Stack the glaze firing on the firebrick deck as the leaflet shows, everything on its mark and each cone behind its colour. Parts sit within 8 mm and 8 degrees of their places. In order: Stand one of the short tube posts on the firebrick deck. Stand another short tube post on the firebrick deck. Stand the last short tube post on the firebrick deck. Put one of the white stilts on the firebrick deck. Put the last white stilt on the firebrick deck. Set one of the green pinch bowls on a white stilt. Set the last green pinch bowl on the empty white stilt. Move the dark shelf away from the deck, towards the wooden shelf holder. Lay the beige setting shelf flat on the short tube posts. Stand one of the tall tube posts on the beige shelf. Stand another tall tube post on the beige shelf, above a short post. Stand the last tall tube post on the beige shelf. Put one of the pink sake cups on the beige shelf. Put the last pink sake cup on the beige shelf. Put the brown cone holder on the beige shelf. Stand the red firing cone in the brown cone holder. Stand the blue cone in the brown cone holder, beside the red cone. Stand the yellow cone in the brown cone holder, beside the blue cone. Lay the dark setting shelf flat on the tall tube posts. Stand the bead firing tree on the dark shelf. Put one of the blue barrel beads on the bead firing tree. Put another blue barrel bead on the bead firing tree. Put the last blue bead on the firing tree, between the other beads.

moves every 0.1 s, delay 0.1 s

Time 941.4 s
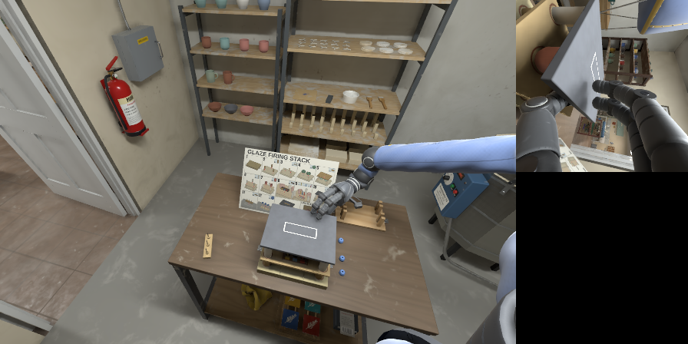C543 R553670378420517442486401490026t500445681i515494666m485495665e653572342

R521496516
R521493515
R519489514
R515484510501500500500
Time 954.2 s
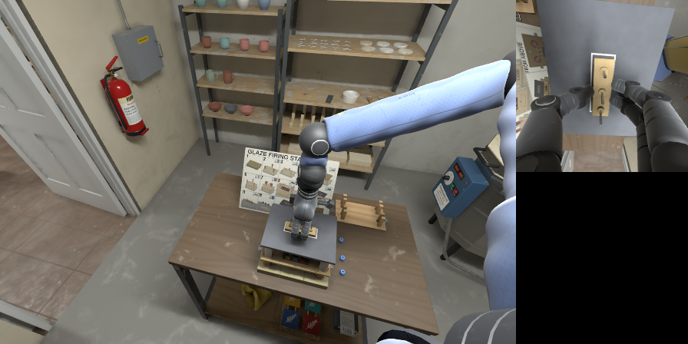C543 R535672364499600499475499403026t500475676i515524677m485524677e631539363

hold
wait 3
Rt500513496i500489497m500489497
Rt500502500i500498500m500498500
R499499499t500499500i500501500m500501500
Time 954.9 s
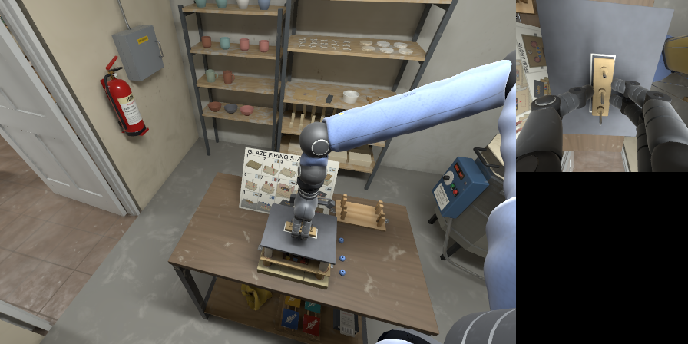C543 R535672364499600498475498403026t500475676i515524678m485524677e631539363

Rt500498500i500502500m500502500
Rt500496499i500503499m500503499
Rt500495500i500504500m500505500
Rt500494500i500505500m500505500
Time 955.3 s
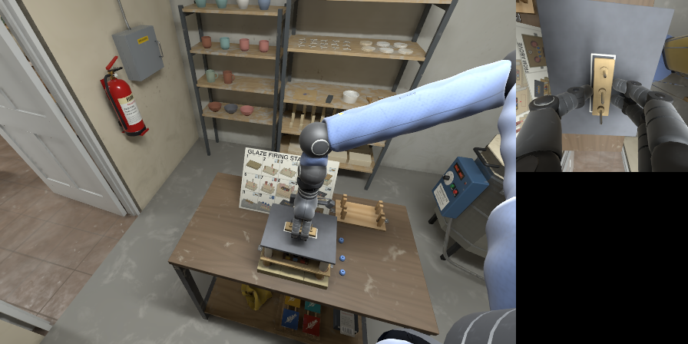C543 R535672364499600499475498403032t500472676i515527678m485527677e631539363

Rt500494501
Rt500494501
hold
Rt500496501
hold
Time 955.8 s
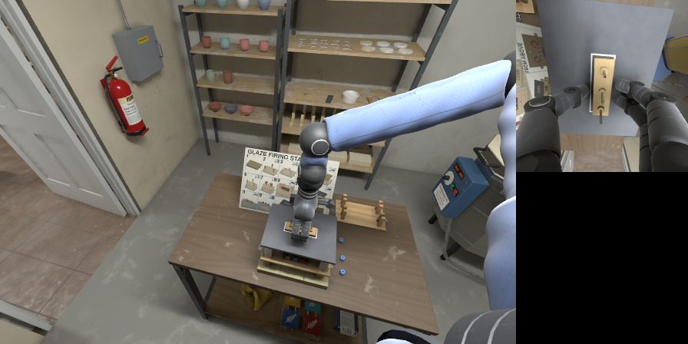C543 R535672364499600499475498403043t500466676i515531678m485531678e631539363

Rt500498501
R499495499
R499485499t500499501
R500474498t500502500
R502464498
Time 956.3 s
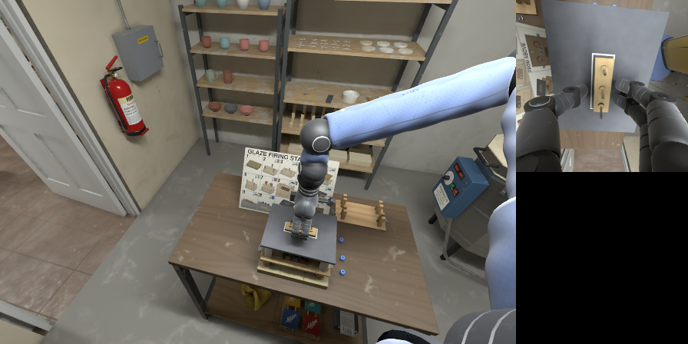C543 R535668364499600499475498403045t500464677i515531678m485531678e632538362

R512465498e520483482
R532479498e536492470
R549496499e547506460
R555508501500499499500e548516458
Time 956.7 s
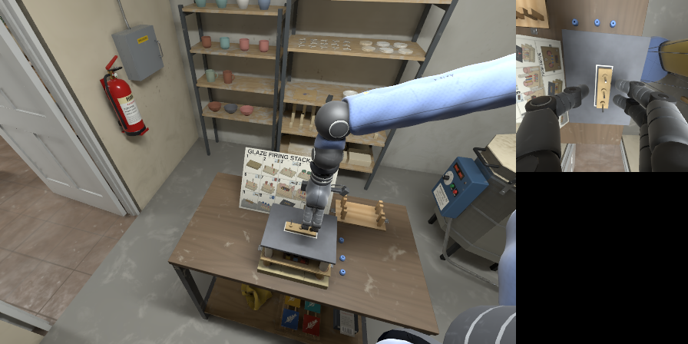C543 R545657364499600499475499403043t500466677i515532678m485531678e641531354

R554515503e543520459
R550519505e539519460
R547523507e532518464
R543528508e526518469
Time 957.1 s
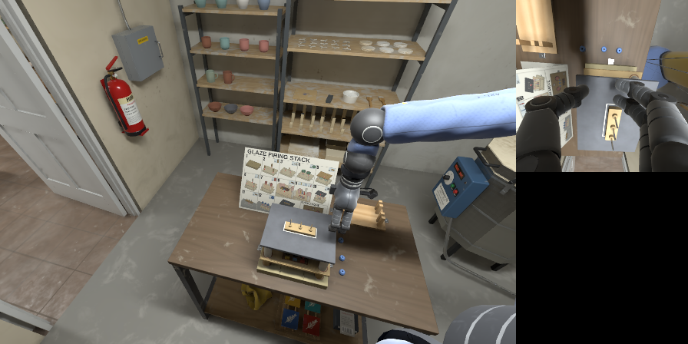C543 R567664366499600499476498403043t500466677i515532678m485531678e659539337

R538535511e519518477
R528542514e508516491
R519547517e498514504
R513550518502501499500
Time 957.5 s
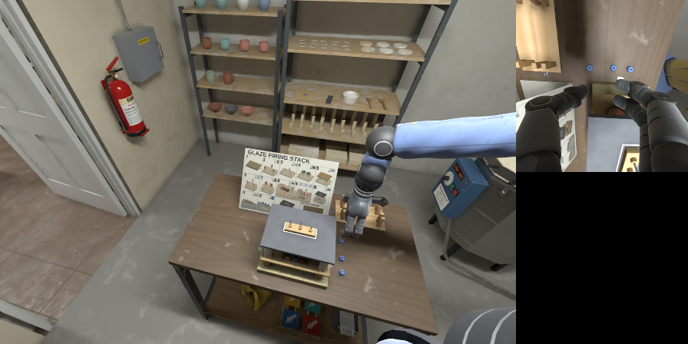C543 R582682372499600498476498403043t500466677i515532678m485531678e666546329

R509547517
R507544513
R504537509
R501528504
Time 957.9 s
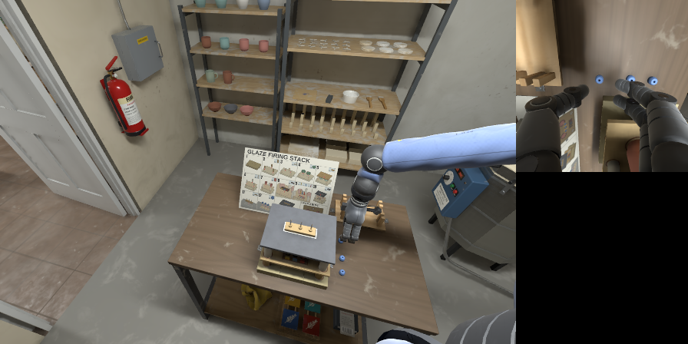C543 R587702379500600499475499403043t500466677i515532678m485531678e662552334

R499519502e499516501
R499509500
hold
hold
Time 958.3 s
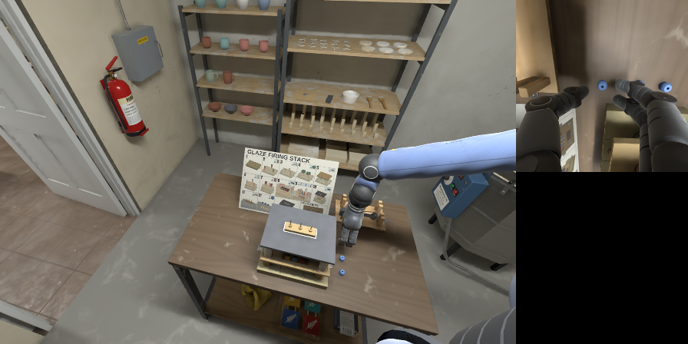C543 R587710380500600500475500403043t500466677i515532678m485531678e660558336

hold
hold
R498498499
hold
hold
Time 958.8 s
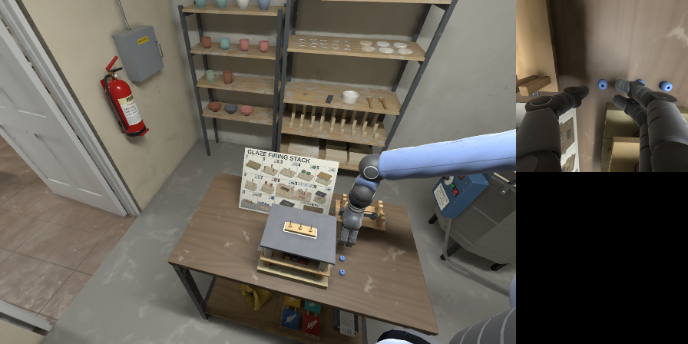C543 R587709380500600500475500403043t500466677i515532678m485531678e660558336

R498505500t500503499i500498500m500498500e500508500
R498513500t500506499i500496500m500496500e499516500
R499518500i500496500
R499517500500501500500t500504500i500496500m500496500
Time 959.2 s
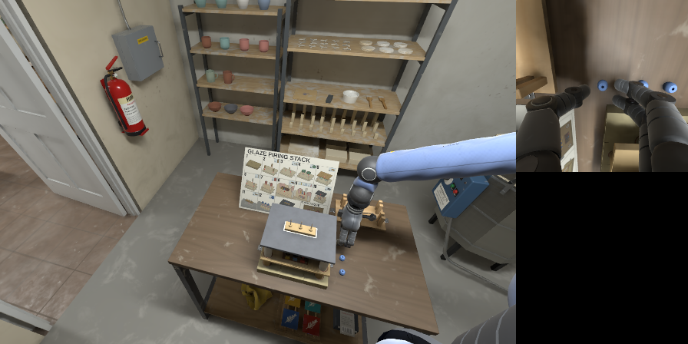C543 R587713381500600500475500403037t500470676i515529678m485529678e660561337

R499514499t500504500i500496500m500496500
R500509498t500499500i500501500m500501500
R499504498t500506498i500495499m500496499
Rt500502500i500498500m500498500
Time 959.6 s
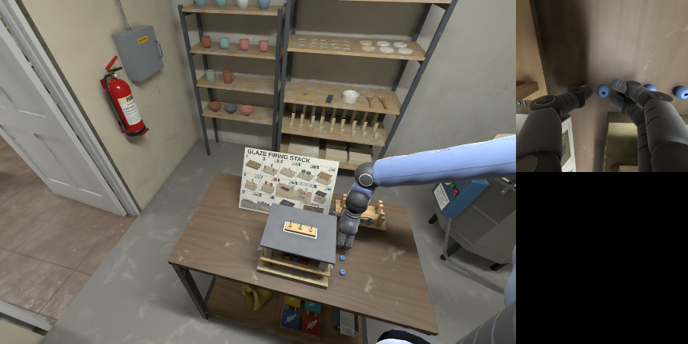C543 R587719380500600500474500403031t500473676i515527678m485526678e658564338

Rt500506499i500495499m500495499
Rt500513496i500490497m500490497
Rt500517494i500487496m500487496
Rt500512496i500490497m500490497
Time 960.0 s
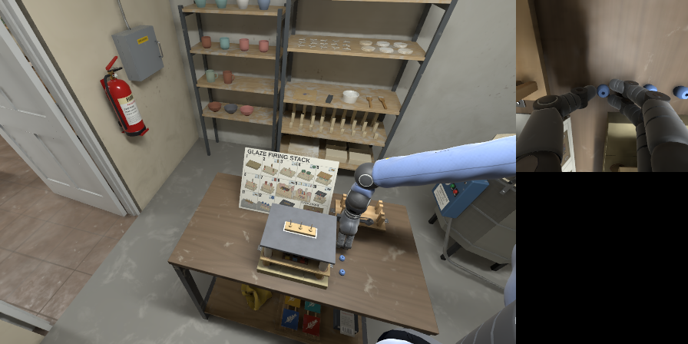C543 R587719381500600500474500403014t500483674i515519676m485519676e658565338

Rt500504500i500495500m500495500
Rt500500501i500498501m500498501
Rt500501500
Rt500504499i500497499m500497499
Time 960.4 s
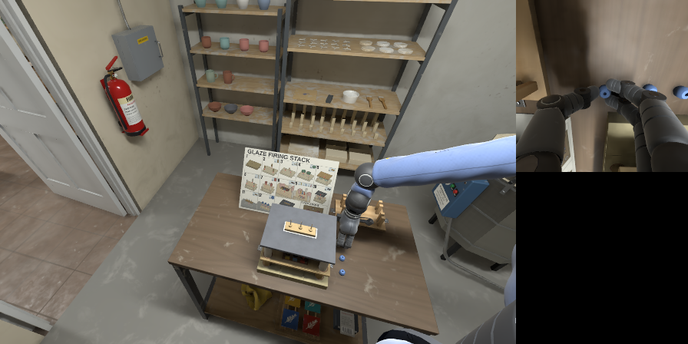C543 R587719381500600500474500403009t500485674i515516676m485516676e658565338

Ri500497499m500496499
hold
hold
Ri500497499
Rt500505498
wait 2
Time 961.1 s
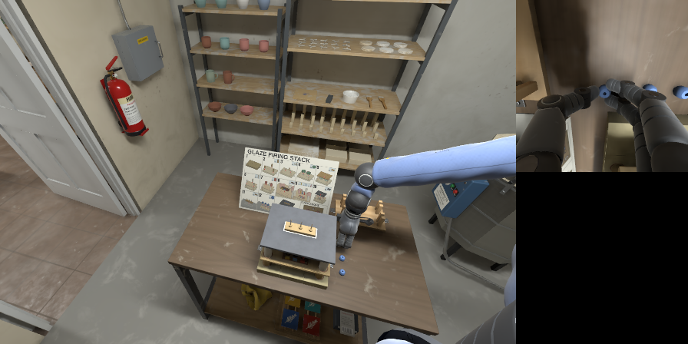C543 R587719381500600500474500403008t500485674i515516676m485516676e658564338

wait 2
R500492499
R499484499
R498473497500499500500t500505499
R498464494
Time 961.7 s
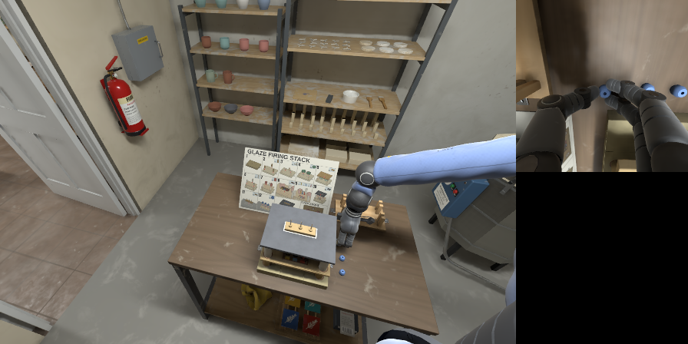C543 R586716380500600500474500403008t500485674i515516676m485516676e659563337

R496456489500498500500m500496499e512484486
R494451486500497500500t500505498i500496499m500495499e512483485
R492449484500496500500e512484484
R491450482499496499500i500495499
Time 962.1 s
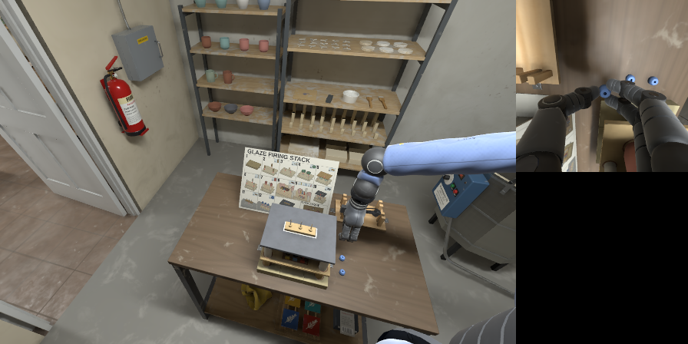C543 R585698377499600501477500403008t500485675i515516676m485516677e665556331

R488450482499497499500
R485451482499496500500
R477454485499496500500
R469459488499497499500e490486515
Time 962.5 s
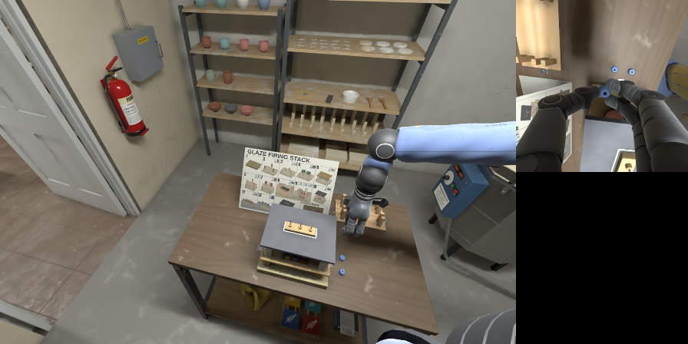C543 R580677369499600501483501401008t500485675i515516677m485516677e669551325

R460463490499497499500e481484526
R455468492499497500500e476485530
R452471493499497500500e471484534
R452473494499497500500e470483534
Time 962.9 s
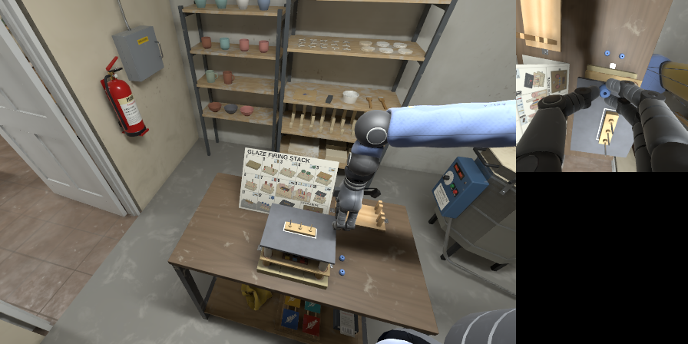C543 R565662365499600501487501401008t500485675i515515677m485516677e662545335

R456479494499497500500e468477532
R462488494e469478528
R475500496500499501500e481491516
R487510497500499501500
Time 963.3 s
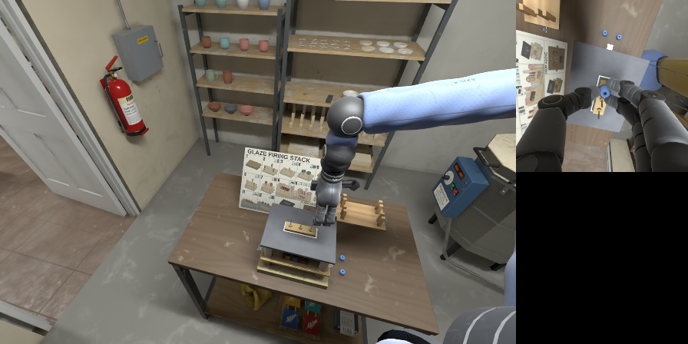C543 R547653363500600500491500400008t500485675i515515677m485516677e647535350

R496509498
R499502499
hold
hold
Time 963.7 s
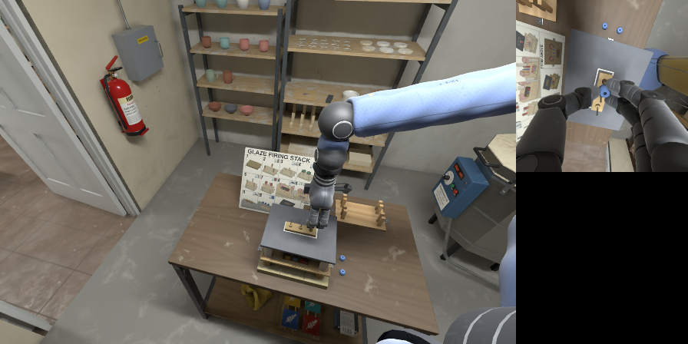C543 R544657363499600500492500400008t500485675i515515677m485516677e644536352

hold
hold
R499500499499500500500
R499502498497500501500
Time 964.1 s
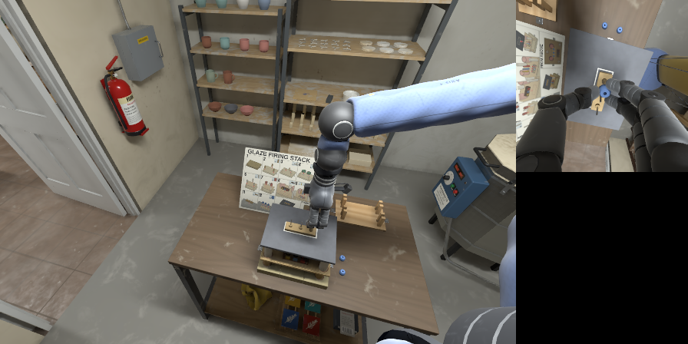C543 R544656363499600500492500400008t500485675i515515677m485516677e644536353

R499502498496500501500
R499501498
R499501498
R499502498
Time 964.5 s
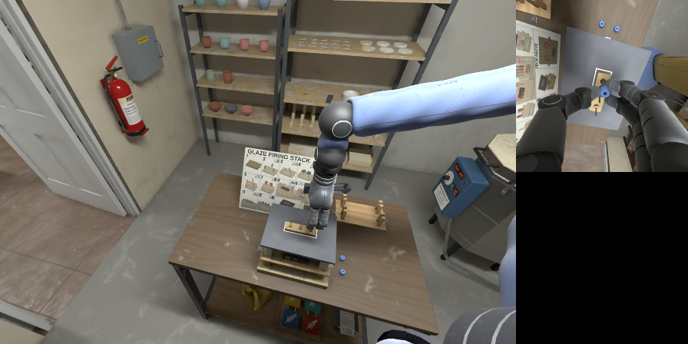C543 R544658362498600496492496400008t500485675i515515677m485516677e644537352

R499503499
R499504499
R499504499
R499504498
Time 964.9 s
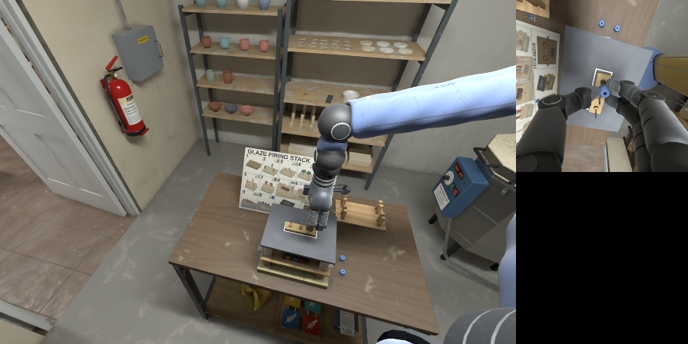C543 R544660362498600496492496400008t500485675i515515677m485516677e644538353

R499504498
R499504498
R499504498
R499505498
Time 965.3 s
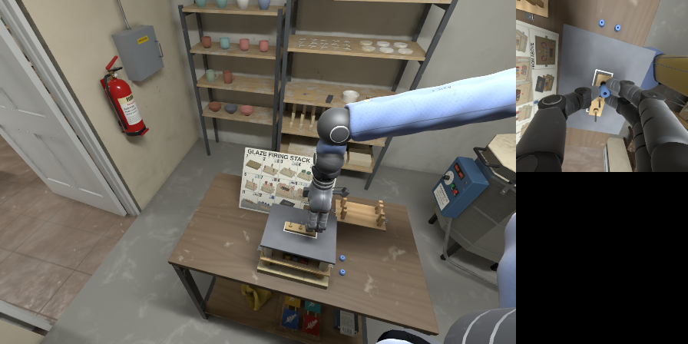C543 R544662362498600496492496400008t500485675i515515677m485516677e643539353

R499505499
R499504499
R499503499
R499503499
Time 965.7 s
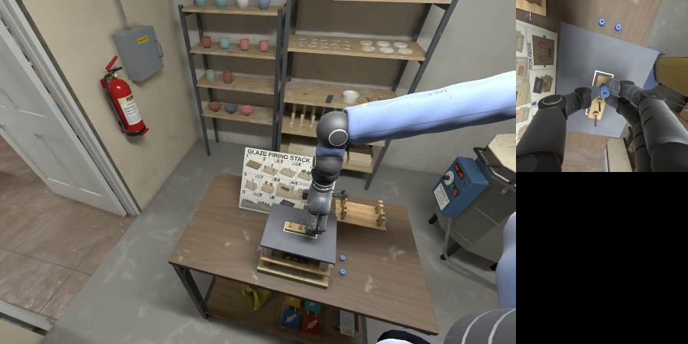C543 R544665362498600496492496400008t500485675i515515677m485516677e643541354

R499502498
R500501498
R500501498
R499501499
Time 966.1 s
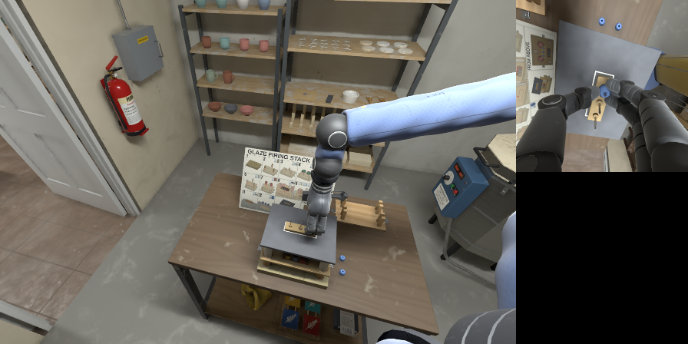C543 R544666362498600496492496400008t500485675i515515677m485516677e643541354

R499501499
R499498498
hold
R499499499
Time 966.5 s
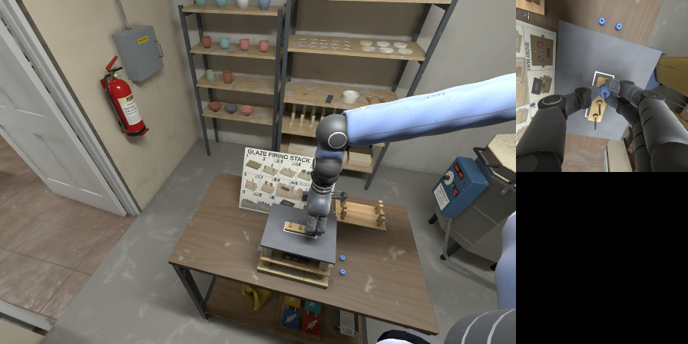C543 R544666362498600496492496400008t500485674i515515677m485516677e643542354

Rt500506498i500496499m500494498
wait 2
Rt500503499i500498499m500497499
Rt500500499i500500499m500501500
Rt500498500i500502500m500502500
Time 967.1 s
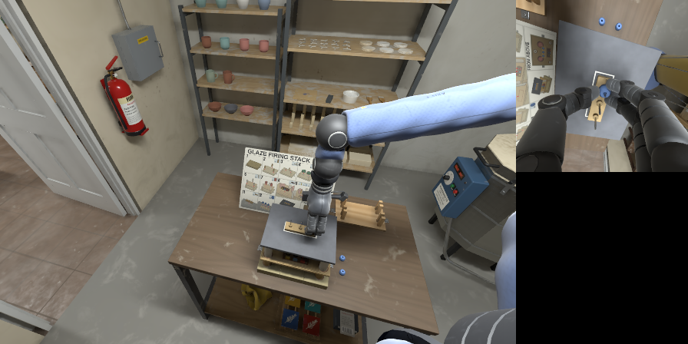C543 R544666362498600496492496400008t500485675i515516677m485516677e643542354

Rt500498500i500502500m500502500
hold
hold
hold
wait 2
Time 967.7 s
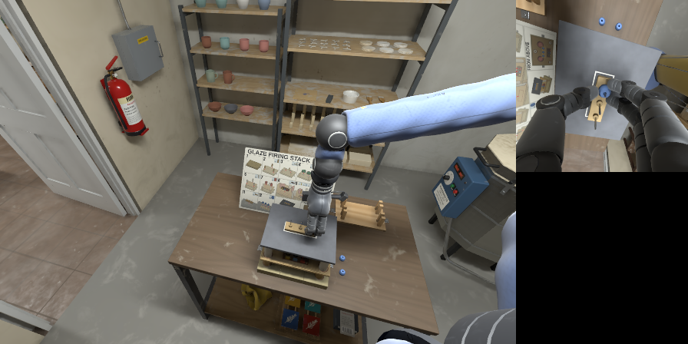C543 R544666362498600496492496400012t500483675i515518677m485518677e643542354

hold
R500499498
hold
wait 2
R499489499t500497500i500503500m500503500
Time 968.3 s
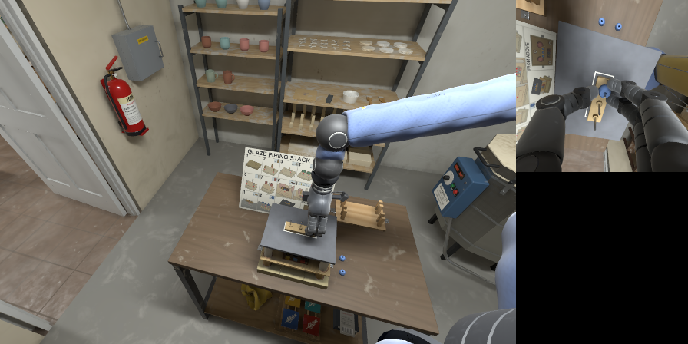C543 R544666362498600496492496400012t500483675i515518677m485518677e643542354

R500479498
R508476495501499500500t500496500i500504500m500504500
R518481491501497500500t500496501
R531497486500495500500t500496502i500503501m500503501
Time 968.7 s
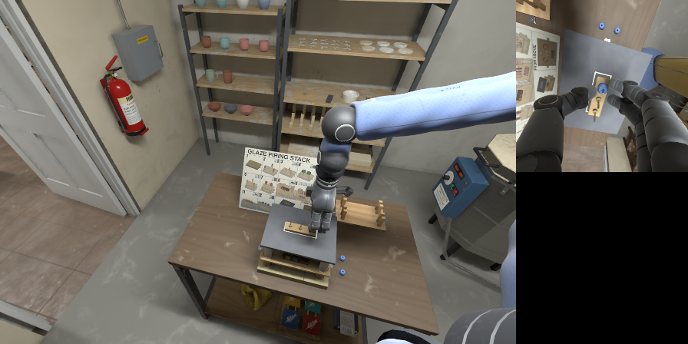C543 R547659361498600497493497400019t500480675i515521677m485521677e646539351

R539512483500494499500t500496502e535512465
R543521483501494499500e536514461
R540524484501494499500
R536528484501493499500
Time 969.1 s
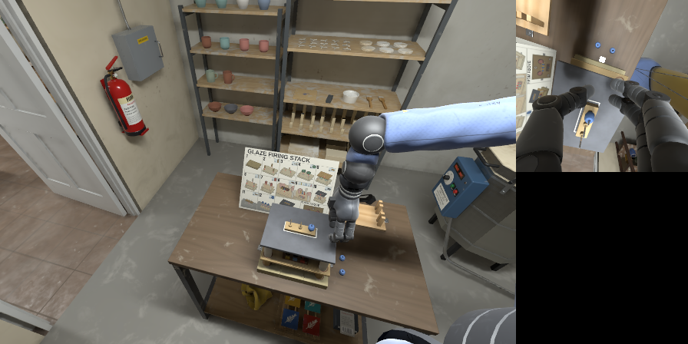C543 R563665355498600497502497400025t500476677i515523678m485523678e660543337

R531534484501492500500
R524540486501492500500
R516544489502492499500
R510548491502492499500e502515498
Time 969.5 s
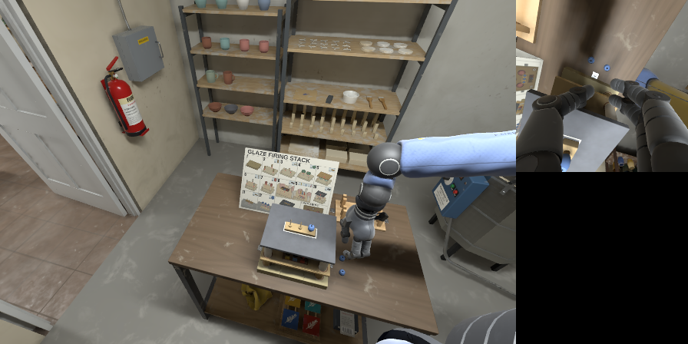C543 R575681350499600498514498401025t500475677i515523678m485523678e669552325

R505547492501492500500e498513503
R502543494501493500500e496515505
R500538495501495500500e496515506
R499529496501497501500e499515500
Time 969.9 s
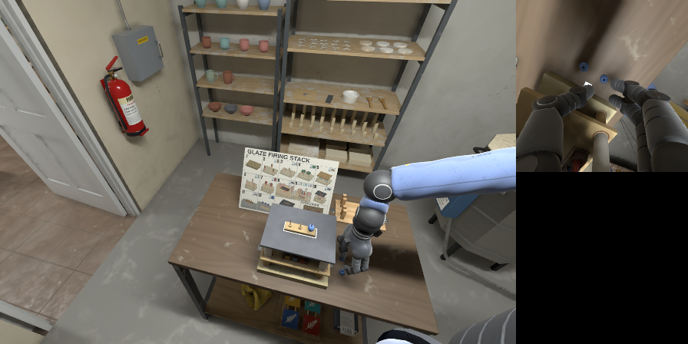C543 R578701347500600499524499403025t500475677i515523678m485523678e667558327

R499521497e501515496
R499510498e503509495
R499502499501500500500e503504496
hold
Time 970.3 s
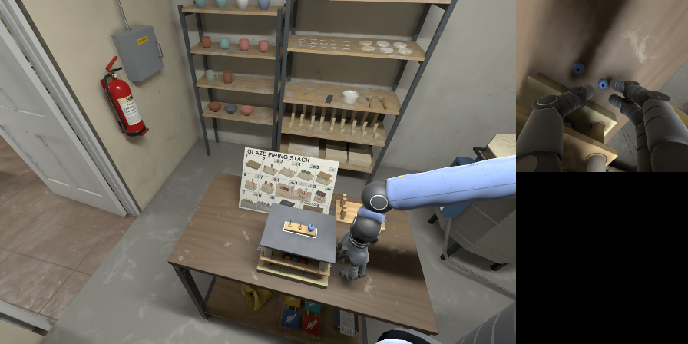C543 R578709346500600500526500404025t500475677i515523678m485523678e666563329

hold
hold
hold
R499506498e501507497
R498513498e501513497
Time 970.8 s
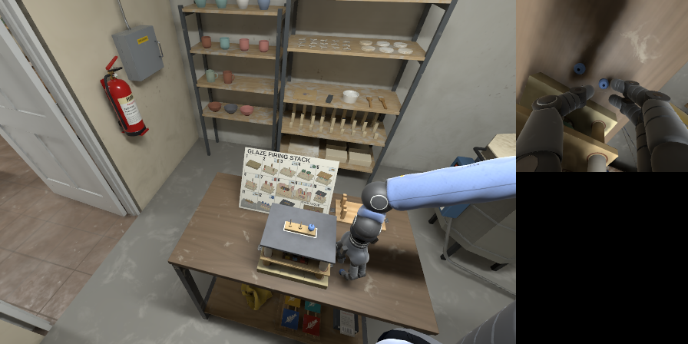C543 R578709347500600500526500404025t500475677i515523678m485523678e666563328

R498517498500499500500e499514499
R499517499e498508502
R499513499e498505502
R499508499e501504499
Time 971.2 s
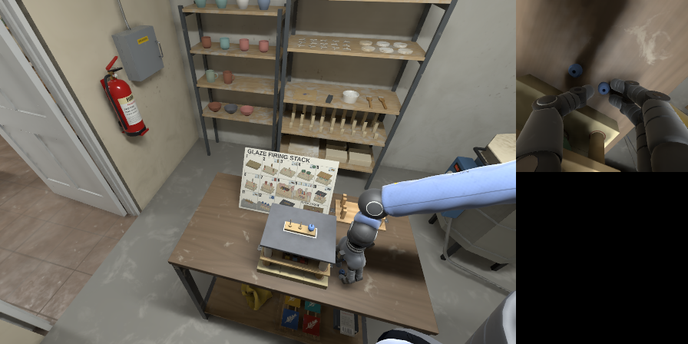C543 R578717346500600500527500404025t500475677i515523678m485523678e665569330

R500504498
hold
hold
hold
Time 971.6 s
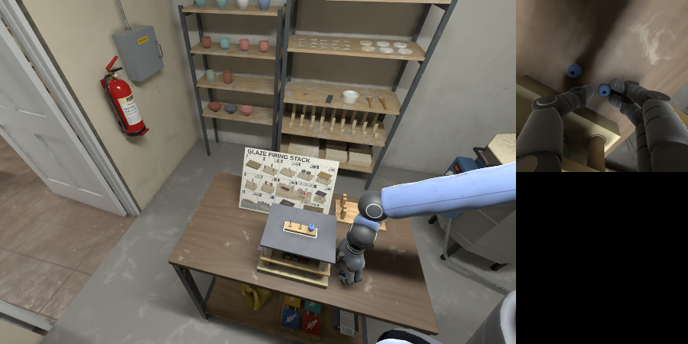C543 R578719347500600501527501404026t500475677i515523678m485523678e665570330

Rt500505500i500495500m500495500
hold
Rt500505500i500495500m500495500
Rt500506500i500495500m500495500
Rt500506500i500495500m500495500
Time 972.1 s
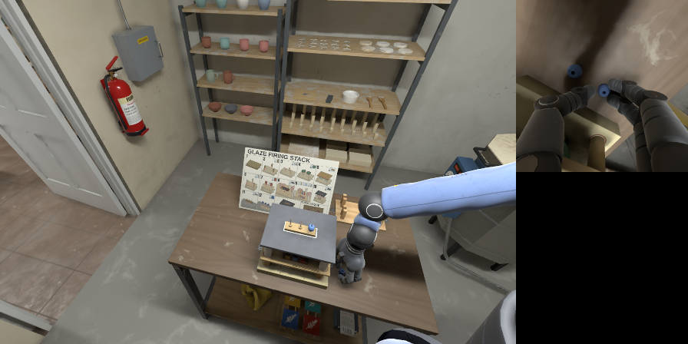C543 R578719347500600501527501404018t500478677i515519678m485519678e665569330

Rt500506500i500495500m500495500
Rt500501500i500499500m500495500
Rt500501499m500495500
Rm500495500
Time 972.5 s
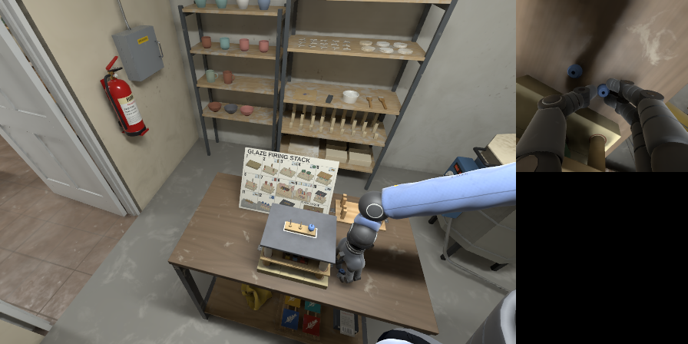C543 R578718347500600501527501404011t500481677i515516679m485514678e665569330

Rm500494499
Rt500504499i500497499m500498499
Rt500508497i500494498m500497498
Rt500512496i500492497m500495497
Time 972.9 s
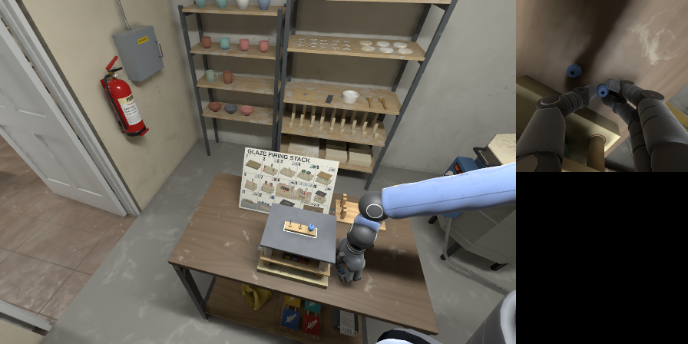C543 R578719347500600501527501404010t500480677i515516678m485510678e665569330

Ri500492497
hold
Rm500495498
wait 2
R500493498
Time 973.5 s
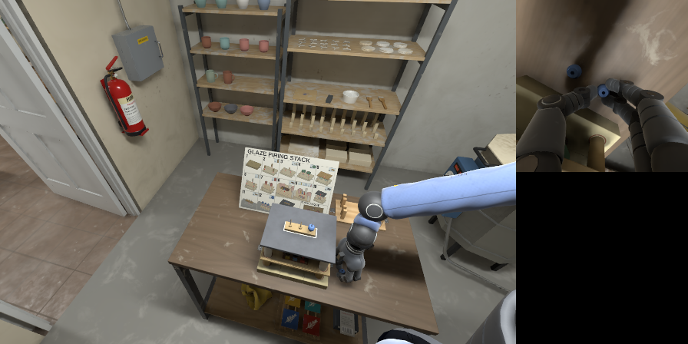C543 R578719346500600501527501404007t500482676i515515678m485510677e665570330

R500485498
R502474499500501500500
R503464499
R502455501499502500500
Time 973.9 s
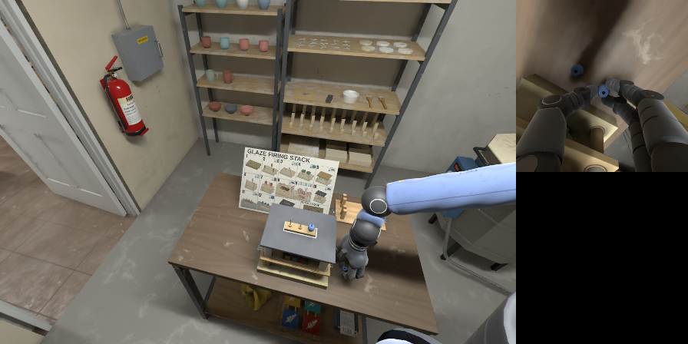C543 R579711346499600500526501404007t500483676i515515678m485510677e667567327

R498448503499503499500e510480489
R494445505499503499500
R490446506499503499500
R486448507499503499500
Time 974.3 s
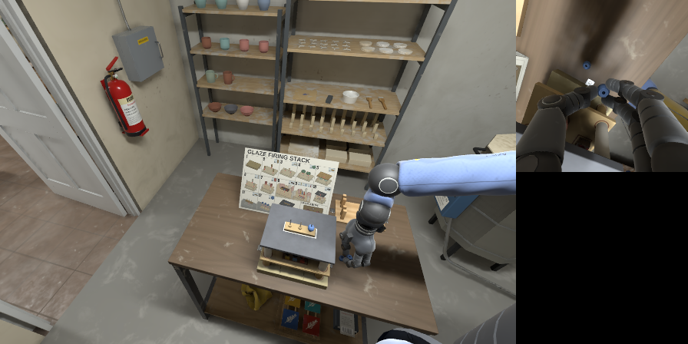C543 R578690348499600500523500403007t500483676i515515678m485510677e671560322

R482450509499503499500
R474454511499503499500e485483524
R466460512499503499500
R458466514499503499500
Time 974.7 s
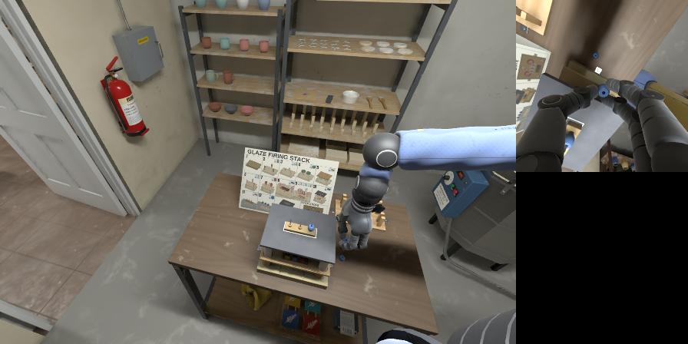C543 R569669352499600500518500402007t500483676i515515678m485510677e668553326

R455471515499503499500
R452474516499503499500
R452476516499503499500e461481541
R451480514499503500500e455469539
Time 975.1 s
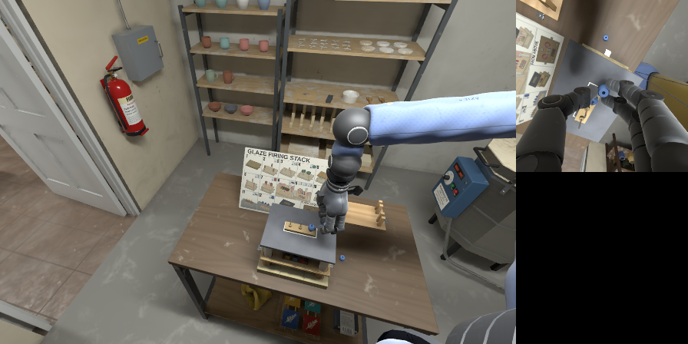C543 R551658359501600498514498401007t500483676i515515678m485510677e653547344

R450483513500503500500e450458537
R455490511500502500500e452458530
R461497509500502500500e459472524
R476506505e477495514
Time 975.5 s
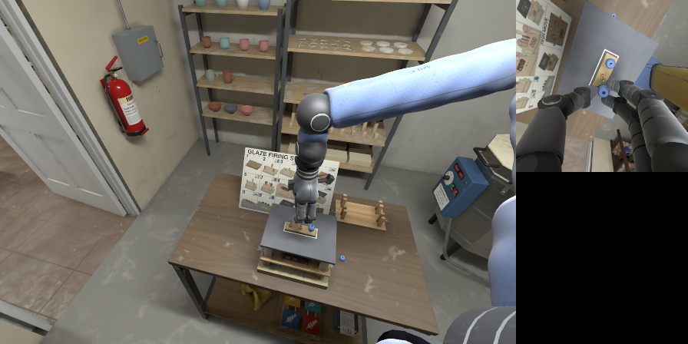C543 R531653365502600498510497401007t500483676i515515678m485510677e631530362

R489512501
R497510500t500509497i500491497
hold
hold
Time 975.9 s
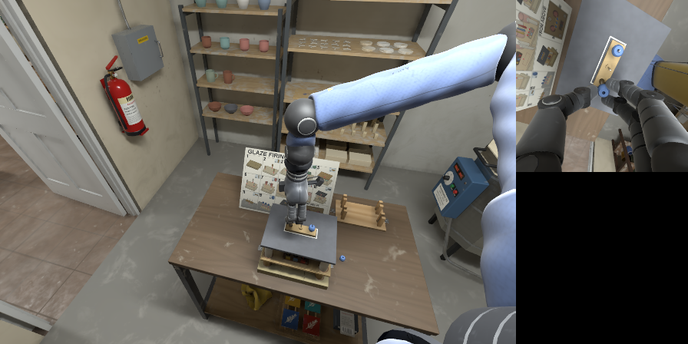C543 R527657366501600497509497400007t500483676i515515678m485510677e623530366

R498498498500500500500
hold
R498500498501500499500
hold
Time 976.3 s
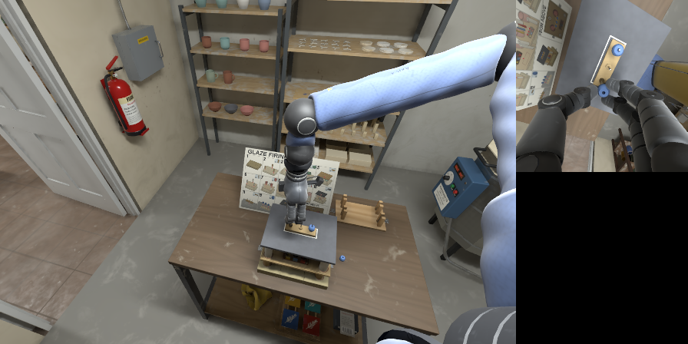C543 R526657366501600497509497400007t500483676i515515678m485510677e623530367

R499501499501500499500
R499501499
R499502498
R499502498
